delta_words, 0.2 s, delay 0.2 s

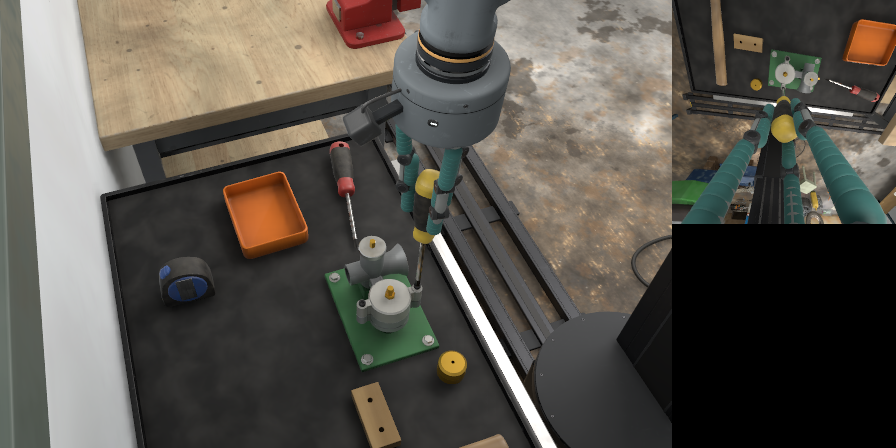R 89 569 478, -1 100 1, -93 -2 36, 31. Base. Camera 1775, -2 78 62, 100 2 0

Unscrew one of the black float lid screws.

R left 1 down 2 away 1 ccw 55 close 30
